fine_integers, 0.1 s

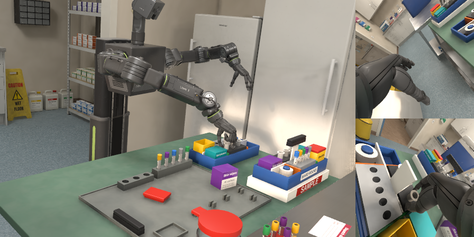R 641 -107 71, 4 1 -100, 91 41 4, 20, tips 13 17 104, 13 62 106, 6 37 61, -8 34 52, -18 33 47. L 456 359 229, 0 0 -100, -100 0 0, 81, tips 13 10 103, 18 -89 104, 3 -90 105, -11 -90 102, -24 -88 86. Base. Camera 1240 -1399 552, -53 81 -27, 82 57 9
64085,-10699,7126,16916,26064,437,2034,1285,1671,10432,1313,6244,10553,555,3687,6079,-839,3411,5184,-1832,3310,4681,45621,35919,22928,22197,-22192,-2,8060,1263,1038,10329,1773,-8906,10425,336,-8955,10524,-1053,-9012,10210,-2365,-8788,8574,0,0,0

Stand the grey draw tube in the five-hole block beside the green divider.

64118,-10806,9013,16917,26063,437,1872,1300,1726,10435,1314,6124,10553,554,3689,6208,-842,3416,5332,-1833,3307,4784,45619,35905,22933,22199,-22193,3,8060,1263,1038,10329,1773,-8906,10424,336,-8955,10524,-1054,-9011,10210,-2365,-8788,8574,1,-4,2
